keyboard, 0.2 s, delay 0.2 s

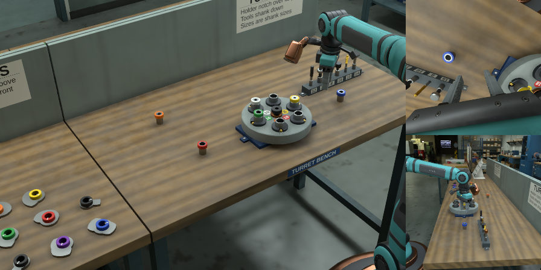R 400 998 1676, -1 100 0, -38 0 -92, 48. Base. Camera 1102, -2 59 81, 100 3 0

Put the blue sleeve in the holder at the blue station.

> d16 f12 w10 q1
